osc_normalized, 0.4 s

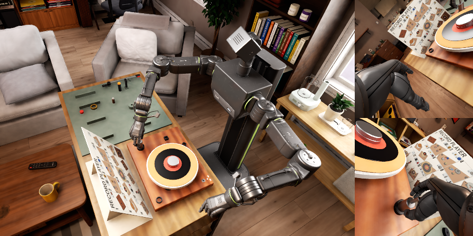R 620 -24 103, 1 0 -100, 71 70 0, 35, tips 13 16 104, 20 63 105, 5 63 105, -8 34 53, -18 33 49. L 515 460 177, -1 0 -100, -94 35 0, 53, tips 13 6 105, 13 -84 105, 5 -37 62, -8 -33 55, -18 -33 50. Base. Camera 853 689 1067, -37 -58 -73, -88 48 6

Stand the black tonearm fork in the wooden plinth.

[-0.073, -0.344, 0.260, -0.002, -0.001, -0.114, 0.38, 0.000, 0.031, 0.000, 0.001, -0.031, 0.000, 0.000, -0.029, 0.000, 0.000, 0.000, 0.007, 0.000, 0.000, 0.000, 0.000, 0.000, 0.000, 0.000, 0.000, 0.000, -0.32, 0.000, 0.000, 0.000, 0.000, 0.000, 0.000, 0.000, 0.000, 0.000, 0.000, 0.000, 0.000, 0.000, 0.000, 0.000, 0.000, 0.000, 0.000]
